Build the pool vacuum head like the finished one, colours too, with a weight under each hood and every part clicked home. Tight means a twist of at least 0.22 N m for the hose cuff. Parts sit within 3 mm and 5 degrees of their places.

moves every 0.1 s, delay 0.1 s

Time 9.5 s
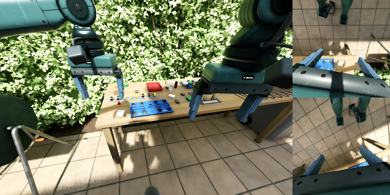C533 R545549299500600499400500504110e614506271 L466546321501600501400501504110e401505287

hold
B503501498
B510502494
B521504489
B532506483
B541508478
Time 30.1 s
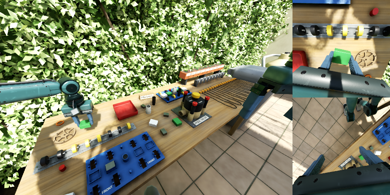C533 R582550303500600500400500503110e631525253 L426599339500600500405500468046e381531280

L537502464500494499500e502494501
L536503464499494499500e505495505
L536504464499495500500e507495509
L537505464500495500500e511494513
L537506464500495499500e516494517
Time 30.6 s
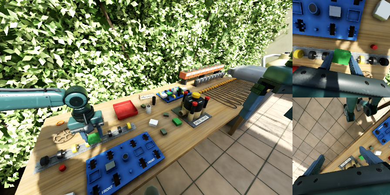C533 R582550303500600500400500503110e631525253 L446600319499600500409500458046e383528282

L536507464500494499500e520493520
L532508468499495500500
L526510474499496500500
L517510483500497499500
L508507492
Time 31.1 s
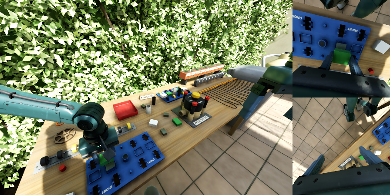C533 R582550303500600500400500503110e631525253 L464605301499600500413499450046e394526293

hold
L500501500
hold
hold
L500507501
L501513501
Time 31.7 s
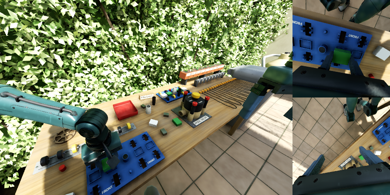C533 R582550303500600500400500503110e631525253 L466607299500600500414500449046e396526295

L501512500
L500508500
L500504500
hold
hold
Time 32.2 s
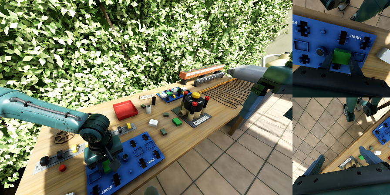C533 R582550303500600500400500503110e631525253 L466612299500600500414500449046e397529297

L500503500
L500505500
hold
hold
L500500500
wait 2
L500502500
